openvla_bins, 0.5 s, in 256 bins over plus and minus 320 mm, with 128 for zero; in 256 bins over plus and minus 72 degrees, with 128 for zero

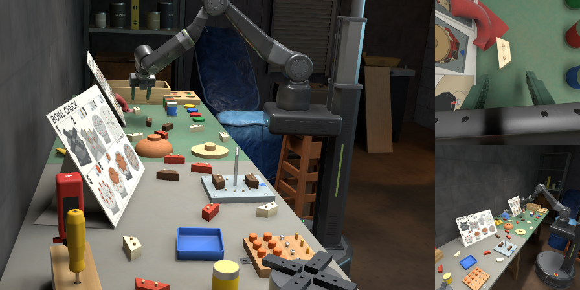R -346 -216 2214, -19 69 69, 95 -4 31, 56. Base. Camera 527, 5 -96 -28

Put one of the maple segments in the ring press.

121 123 143 129 126 127 130 128 128 128
